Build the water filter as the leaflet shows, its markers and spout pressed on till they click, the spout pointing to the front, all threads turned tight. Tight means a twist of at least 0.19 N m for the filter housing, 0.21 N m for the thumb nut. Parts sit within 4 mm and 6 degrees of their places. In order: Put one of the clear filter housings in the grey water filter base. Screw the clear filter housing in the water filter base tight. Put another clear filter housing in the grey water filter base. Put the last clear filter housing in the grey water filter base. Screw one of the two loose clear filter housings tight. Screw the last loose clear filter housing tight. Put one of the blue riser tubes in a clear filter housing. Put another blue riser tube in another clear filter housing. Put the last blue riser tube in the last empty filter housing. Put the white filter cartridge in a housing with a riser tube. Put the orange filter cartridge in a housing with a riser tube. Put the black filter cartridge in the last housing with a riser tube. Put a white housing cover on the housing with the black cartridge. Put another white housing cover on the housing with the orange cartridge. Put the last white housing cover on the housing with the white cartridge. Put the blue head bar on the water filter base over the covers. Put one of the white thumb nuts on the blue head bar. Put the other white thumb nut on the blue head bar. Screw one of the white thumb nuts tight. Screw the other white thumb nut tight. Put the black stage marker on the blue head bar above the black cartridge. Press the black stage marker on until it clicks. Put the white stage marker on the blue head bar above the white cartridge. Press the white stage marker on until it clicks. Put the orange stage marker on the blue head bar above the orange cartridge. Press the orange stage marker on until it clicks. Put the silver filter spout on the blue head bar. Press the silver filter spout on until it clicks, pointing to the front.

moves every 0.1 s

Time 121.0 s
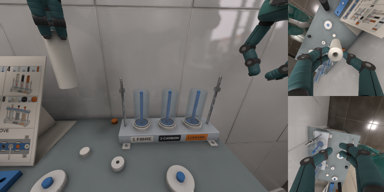C523 R562511305502600499527499404016t500483645i512516647m488516647e622453261 L460492312499600498444501583031t500525645i512476646m488476646e397449269

R500500500 L554481521501504499500
L553482520500504499500
L554484521500505500500
L554488521501505500500
L547497518501504500500
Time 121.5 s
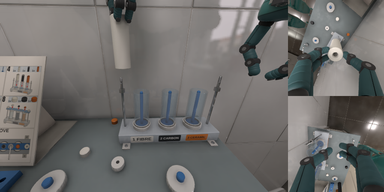C523 R562511305502600499527499404016t500483645i512516647m488516647e622453261 L489484323500600498451501587031t500525645i512476646m488476646e428444281

L537507514
L523520510501501499500
L511529506501501499500
L502530502
L500523500
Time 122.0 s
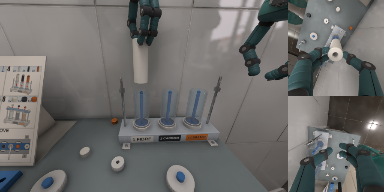C523 R562511305501600499527499404016t500483645i512516647m488516647e622453261 L498496326500600499453501588031t500525645i512476646m488476646e438449284

L500513500
hold
hold
hold
L500507499
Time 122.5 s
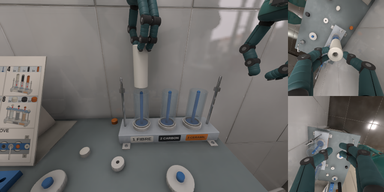C523 R562511305501600499527499404016t500483645i512516647m488516647e622453261 L498499326500600499453501588031t500525645i512476646m488476646e438451284

L500514499
L500518499500500501500
L500518499
L501521500
L501523500
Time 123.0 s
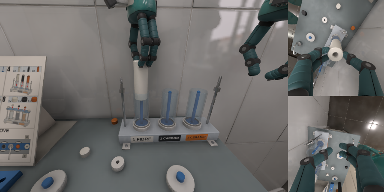C523 R562511305501600499527499404016t500483645i512516647m488516647e622453261 L498509326499600499453501588031t500525645i512476646m488476646e437456285

L500525500
L500526500
L501525501
L501524501
L500521500499500500500
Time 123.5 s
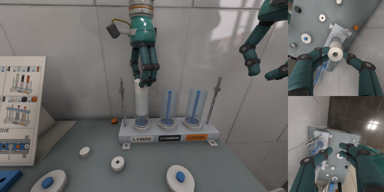C523 R562511305501600499527499404016t500483645i512516647m488516647e622453261 L499523326499600499453501588031t500525645i512476646m488476646e436463286

L500518500
L500510500
hold
L500500500
hold
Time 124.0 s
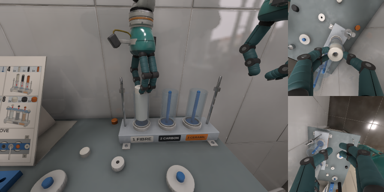C523 R562511305501600499527499404016t500483645i512516647m488516647e622453261 L499526326499600498453501588031t500525645i512476646m488476646e436466287

Lt500492498i500506499m500506499
Lt500497500i500502500m500502500
Lt500501500i500499500m500499500
Lt500502500i500498500m500498500
Lt500503500i500496500m500496500
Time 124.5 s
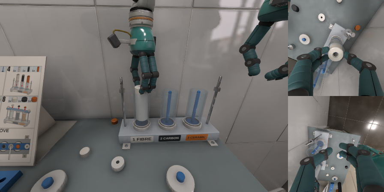C523 R562511305501600499527499404016t500483645i512516647m488516647e622453261 L499526326499600498453502588035t500527646i512475647m488475646e436466287

Lt500504500i500495500m500495500
Lt500505500i500493500m500494500
Li500494500m500496500
Lt500502500i500497500m500498500
hold
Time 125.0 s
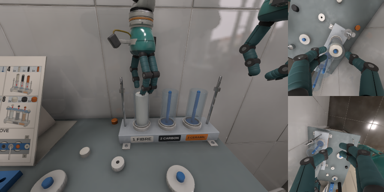C523 R562511305501600499527499404016t500483645i512516647m488516647e622453261 L499527326499600498453501588046t500532646i512468647m488469646e436466287

L500498500
L500488500
L499477499t500504500i500497500m500496500
L496468498501500500500
L491466495i500497500
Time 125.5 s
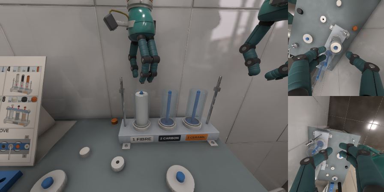C523 R562511305501600499527499404016t500483645i512516647m488516647e622453261 L497516325499600499453501588051t500535646i512467647m488466646e435461286

L479474487
L466485480
L454497474
L448506471
L446511469
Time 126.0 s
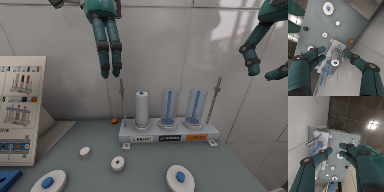C523 R562511305501600499527499404016t500483645i512516647m488516647e622453261 L476512313500600499453500588053t500536646i512466647m488465646e413457280

L446514469
L447515469
L447516469
L447516470e454500459
L446517470e457498454
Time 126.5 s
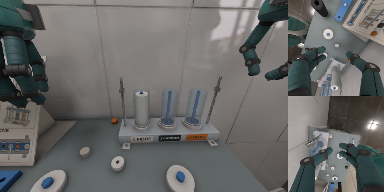C523 R562511305501600499527499404016t500483645i512516647m488516647e622452261 L447520296500600499453500588053t500536646i512466647m488465646e384459261

L447517470
L448516470
L447516470
L447515471500500500500
L447515470
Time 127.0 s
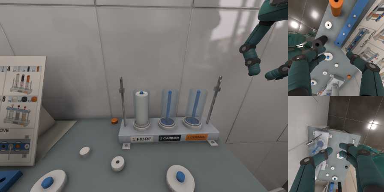C523 R562511305501600499527499404016t500483645i512516647m488516647e622453261 L418529280500600499453501588053t500536646i512466647m488465646e367456231

L447514469
L448513470500500500500
L451512472
L462509479
L475506486
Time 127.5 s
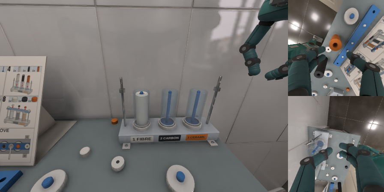C523 R562511305501600499527499404016t500483645i512516647m488516647e622453261 L394535266501600499453501588053t500536646i512466647m488465646e365448204

L488503493
L496501498
hold
hold
L500508500
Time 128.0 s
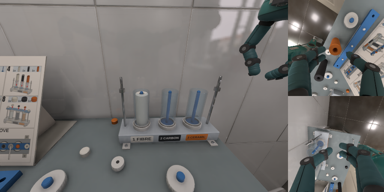C523 R562511305501600499527499404016t500483645i512516647m488516647e622453261 L392536265500600499453501588053t500536646i512466647m488465646e365446202

L501515499
L501518499
L500516500501500500500
L499510500
hold
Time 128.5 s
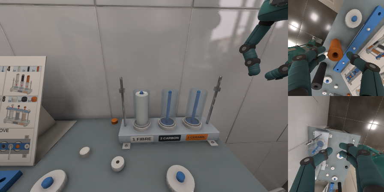C523 R562511305501600499527499404016t500483645i512516647m488516647e622453261 L392543264500600500453500588053t500536646i512466647m488465646e365448204

hold
L501500500t500496500i500504500m500504500
Lt500488500i500512500m500512500
L500500500t500488500i500512500
Lt500498500i500502500m500502500
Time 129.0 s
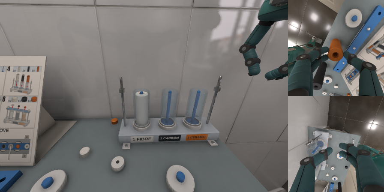C523 R562511305501600499527499404016t500483645i512516647m488516647e622452261 L392543264500600500453500588034t500526646i512475647m488474647e365448204

Lt500494498i500504499m500504499
Lt500491497i500506498m500506498
Lt500487497i500510498m500510498
hold
L500500500
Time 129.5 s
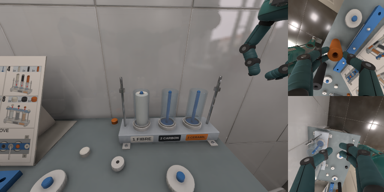C523 R562511305501600499527499404016t500483645i512516647m488516647e622452261 L392543264500600500453500588032t500524645i512476646m488475646e365448204

Lt500490497
hold
L501499501
L505493506
L510484513
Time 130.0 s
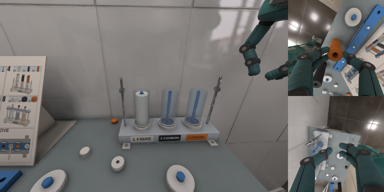C523 R562511305501600499527499404016t500483645i512516647m488516647e622453261 L393541266500600500453500588032t500524645i512476646m488475646e365449205

L518472523
L524462529
L526457533
L526455534e502504535
L526455534e506502539
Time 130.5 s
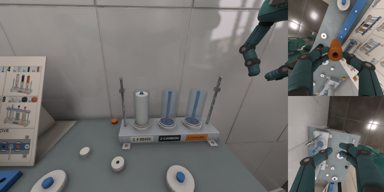C523 R562511305502600500527499404016t500483645i512516647m488516647e622453260 L406520282500600500453500588032t500524645i512476647m488475646e365452218

L526455534499500500500e510500543
L526459533
L524458532
L519469524
L513480516
